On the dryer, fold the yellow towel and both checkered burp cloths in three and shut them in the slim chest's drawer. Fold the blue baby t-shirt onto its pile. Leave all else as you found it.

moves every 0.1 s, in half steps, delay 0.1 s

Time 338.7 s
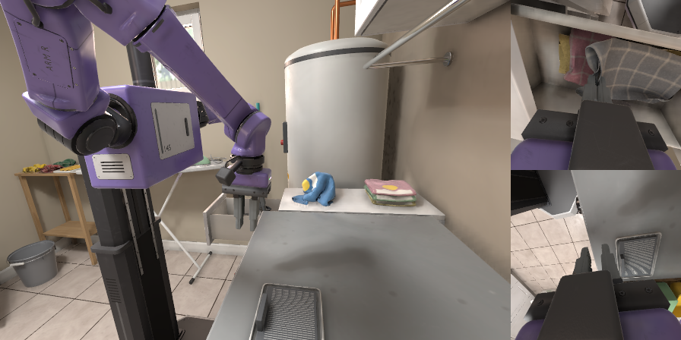C514 R491562367492600502597509477021e447454322 L505610484521598496405521523005e479501549

L538548490488500461500
L532542491489500466500
L527532493492500471500
L518520495
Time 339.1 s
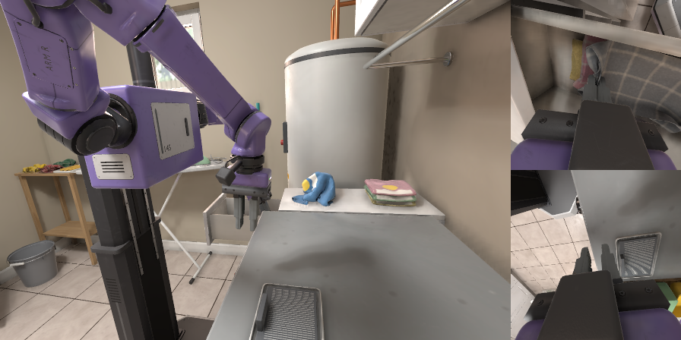C514 R491562367492600502597509477021e447454322 L510616483538592491411539522005e482506546

hold
L504504499497498495500
hold
hold
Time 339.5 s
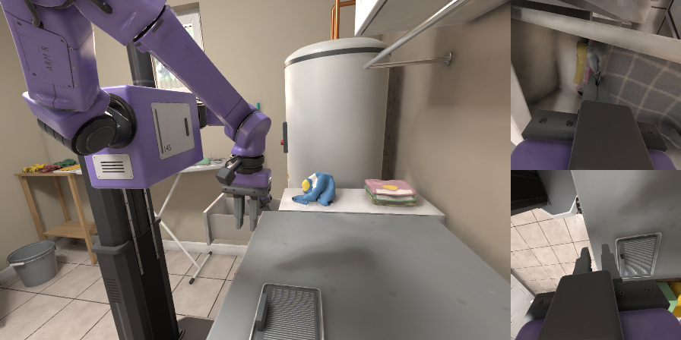C514 R491562367492600502597509477021e447454322 L511618483542590490412543522005e483507546

hold
L500498500501500498500
hold
hold
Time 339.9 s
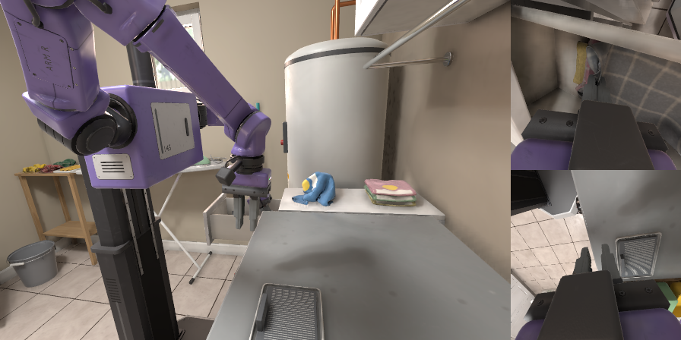C514 R491562367492600502597509477021e447454322 L511618483542590490413544521005e483507546

hold
hold
hold
hold
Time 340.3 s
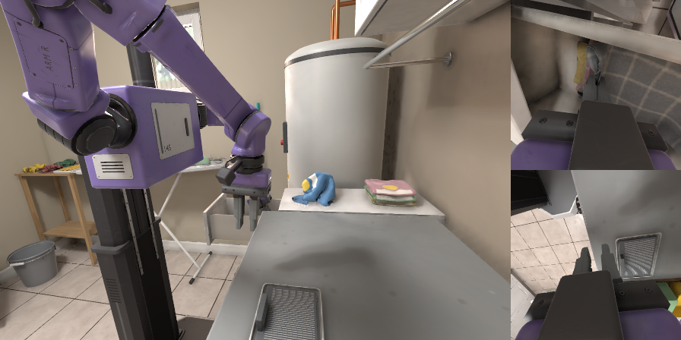C514 R491562367492600502597509477021e447454322 L511618483543590490413544521005e483507546

hold
L502502501500500500510
L504502499500500500517
L506504500
L507504498500500500514
L507504498
